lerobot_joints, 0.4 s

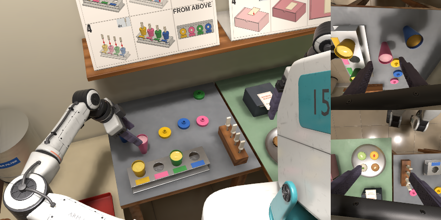R joints 122 40 -96 99 -63 101 -119, 422 -177 285, 0 0 -100, 0 100 0, 128. L joints 102 66 -103 88 115 -71 -52, 516 320 129, 15 -41 -90, 94 35 -1, 70. Torso joints 322. Base. Camera -87 225 932, 66 -2 -75, -9 -99 -5
{"right_j1.pos": 122.3, "right_j2.pos": 39.9, "right_j3.pos": -95.9, "right_j4.pos": 99.4, "right_j5.pos": -63.0, "right_j6.pos": 100.6, "right_j7.pos": -119.2, "right_grip.pos": 100, "left_j1.pos": 101.8, "left_j2.pos": 66.0, "left_j3.pos": -103.2, "left_j4.pos": 87.9, "left_j5.pos": 115.2, "left_j6.pos": -71.3, "left_j7.pos": -52.2, "left_grip.pos": 55, "t1.pos": 322.4, "forward.pos": 0.0, "left.pos": 0.0, "turn_left.pos": 0.0}

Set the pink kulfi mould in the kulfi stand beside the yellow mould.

{"right_j1.pos": 122.3, "right_j2.pos": 39.9, "right_j3.pos": -95.9, "right_j4.pos": 99.4, "right_j5.pos": -63.0, "right_j6.pos": 100.6, "right_j7.pos": -119.2, "right_grip.pos": 100, "left_j1.pos": 98.6, "left_j2.pos": 64.9, "left_j3.pos": -103.5, "left_j4.pos": 88.1, "left_j5.pos": 114.4, "left_j6.pos": -67.7, "left_j7.pos": -52.2, "left_grip.pos": 55, "t1.pos": 322.4, "forward.pos": -0.2, "left.pos": 0.0, "turn_left.pos": 0.0}
